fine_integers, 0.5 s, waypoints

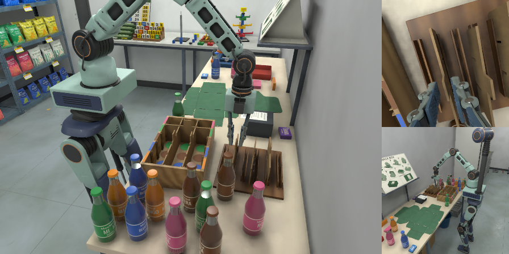R 568 -43 124, 0 0 -100, 100 0 0, 22. Base. Camera 617 -853 655, -22 83 -52, 97 26 0
56752,-4327,12354,22156,22266,-97,2198,0,0,0

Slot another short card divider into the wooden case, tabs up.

56771,-4324,12023,22143,22249,-66,0,4,1,0
